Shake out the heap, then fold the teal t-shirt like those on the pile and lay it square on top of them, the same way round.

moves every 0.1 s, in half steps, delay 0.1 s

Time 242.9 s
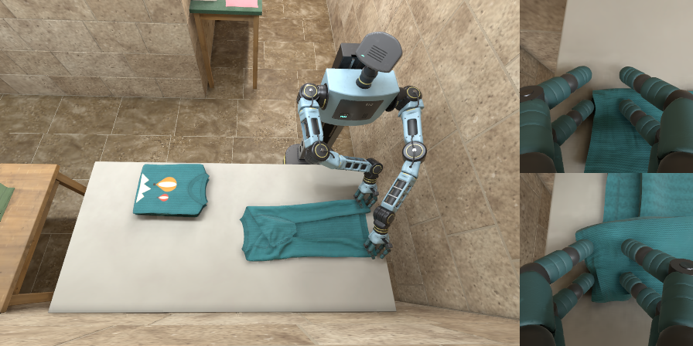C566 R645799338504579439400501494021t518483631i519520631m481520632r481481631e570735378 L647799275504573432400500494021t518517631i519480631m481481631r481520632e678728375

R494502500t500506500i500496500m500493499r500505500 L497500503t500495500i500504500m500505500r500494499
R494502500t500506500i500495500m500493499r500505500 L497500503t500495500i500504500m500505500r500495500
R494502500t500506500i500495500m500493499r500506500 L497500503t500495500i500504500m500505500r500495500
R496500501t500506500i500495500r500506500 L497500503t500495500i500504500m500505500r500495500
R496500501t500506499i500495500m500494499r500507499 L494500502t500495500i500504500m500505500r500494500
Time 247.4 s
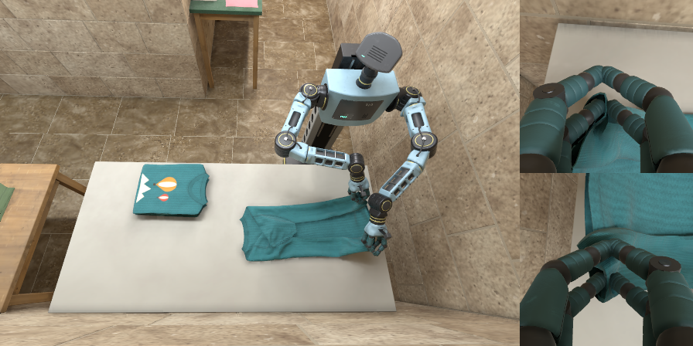C566 R624763334538583460408536486000t518500630i519508633m481509631r481493631e530722384 L627763275500563422400496497000t519501630i519493633m481492631r481507631e675709375

R474460494511494485500 L475458505495502504500
R482472497508496488500 L485470505
R490484501 L493484504
L500494503498500501500
R501498502500500500500m500452446
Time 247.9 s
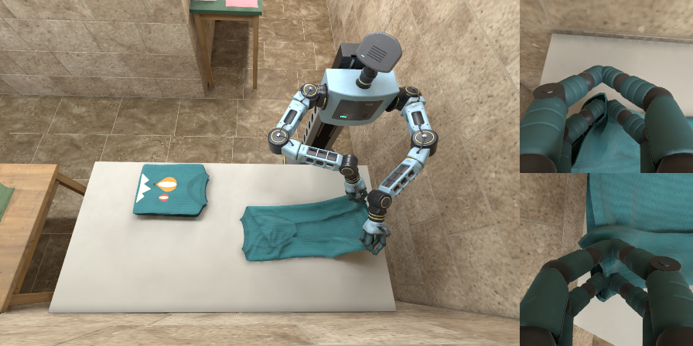C566 R620758333547582466412545486000t518500630i519508633m481508630r481494631e526722386 L623756276499561421400494498000t519501630i519493633m481492631r481507631e674706375

L503498503
hold
hold
hold
L503498503
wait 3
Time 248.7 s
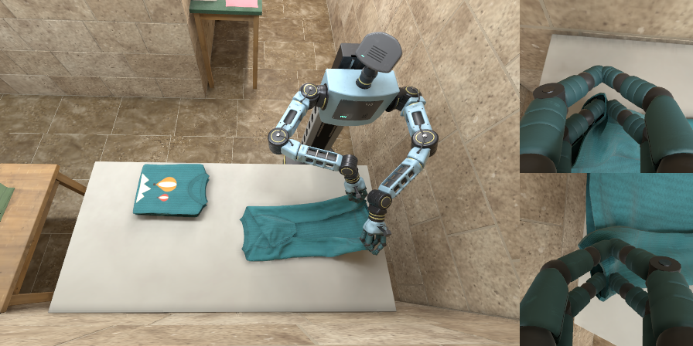C566 R620758333547582466412545486000t518500630i519508633m481508630r481494631e526722386 L623756276498561420400494497000t519501630i519493633m481492631r481507631e675706375

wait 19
B500499500
B500494500
B501485500
B501474500
L493498504499500498500 B502465500
B502457500
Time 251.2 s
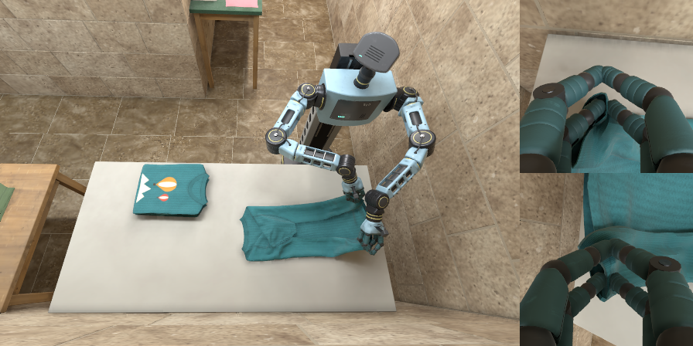C566 R613758333546582466411544486000t518500630i519508633m481508630r481494631e516722386 L616756276498561420400494498000t519501630i519493633m481492631r481507631e665706375

B503450500
B503444500
B503440500
B503437499
B503435499
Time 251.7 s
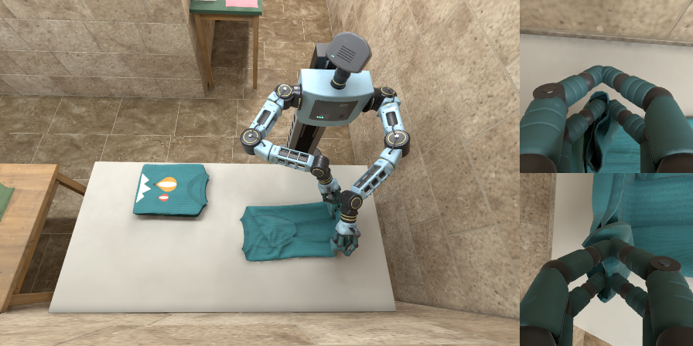C566 R584758332546582466412545486000t518500630i519508633m481508630r481494631e487722385 L587756274498560420400494498000t519501630i519493633m481492631r481507631e635706374

B503435500
B503436500
B503439500
B503444500
B503450500
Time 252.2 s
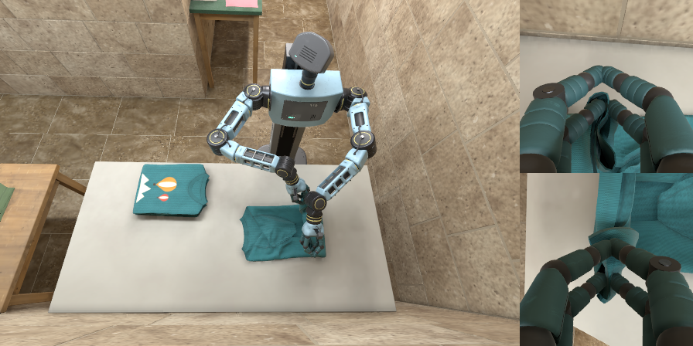C566 R549758331547582466412545486000t518500630i519508633m481508630r481494631e454722384 L552756273499560420400495498000t519501630i519493633m481492631r481507631e602706373

B502456499
B502464500
B501473500
R505498503 B501483500
B500492500
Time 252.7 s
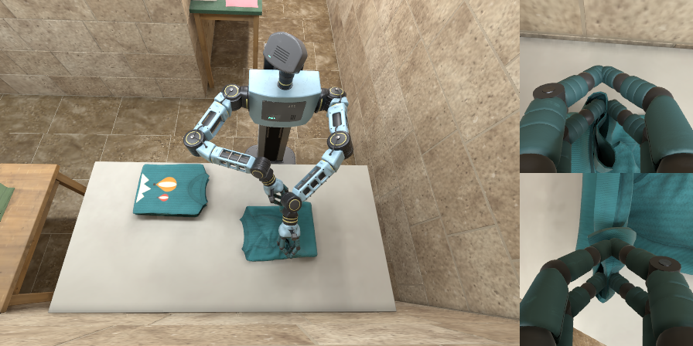C566 R529758330547582466412545486000t518500630i519508633m481508630r481494631e436722383 L532756273499560420400495498000t519501630i519493633m481492631r481507631e585706372

hold
hold
hold
hold
hold
